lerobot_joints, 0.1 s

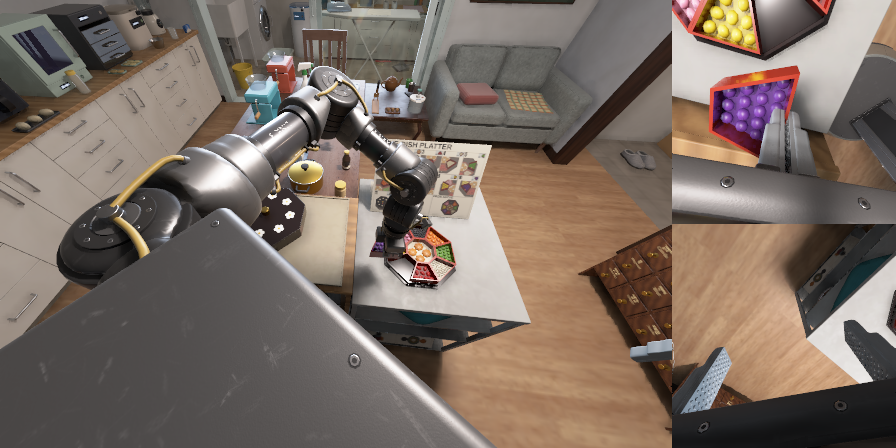R joints 121 49 -119 120 -76 15 158, 454 -344 364, 0 0 -100, 0 100 0, 110. L joints 89 20 -117 106 -64 -7 -58, 462 155 158, -1 0 -100, -79 -62 0, 2. Torso joints 821. Base. Head 41 54. Camera 106 48 768, 44 39 -81, 66 -75 0
{"right_j1.pos": 121.2, "right_j2.pos": 48.9, "right_j3.pos": -119.0, "right_j4.pos": 119.8, "right_j5.pos": -76.1, "right_j6.pos": 15.1, "right_j7.pos": 157.6, "right_grip.pos": 100, "left_j1.pos": 89.3, "left_j2.pos": 19.7, "left_j3.pos": -116.6, "left_j4.pos": 105.6, "left_j5.pos": -64.3, "left_j6.pos": -7.3, "left_j7.pos": -57.7, "left_grip.pos": 2, "t1.pos": 821.2, "forward.pos": 0.0, "left.pos": 0.0, "turn_left.pos": 0.0, "pan.pos": 41.3, "tilt.pos": 53.8}

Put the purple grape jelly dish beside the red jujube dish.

{"right_j1.pos": 121.2, "right_j2.pos": 48.9, "right_j3.pos": -119.0, "right_j4.pos": 119.8, "right_j5.pos": -76.1, "right_j6.pos": 15.1, "right_j7.pos": 157.6, "right_grip.pos": 100, "left_j1.pos": 88.4, "left_j2.pos": 15.3, "left_j3.pos": -119.5, "left_j4.pos": 98.9, "left_j5.pos": -60.4, "left_j6.pos": -6.0, "left_j7.pos": -85.6, "left_grip.pos": 0, "t1.pos": 821.2, "forward.pos": 0.0, "left.pos": 0.0, "turn_left.pos": 0.0, "pan.pos": 41.2, "tilt.pos": 53.8}
